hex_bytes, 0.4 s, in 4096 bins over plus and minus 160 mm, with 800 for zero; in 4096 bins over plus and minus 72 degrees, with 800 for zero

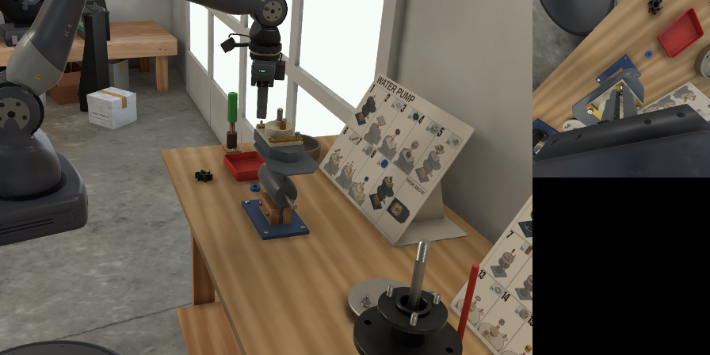R 9 449 1266, -1 100 -1, 5 1 100, 9. Base. Camera 700, 2 43 90, 100 -4 0

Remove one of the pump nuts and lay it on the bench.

A177308B6804804C17FEC800800800
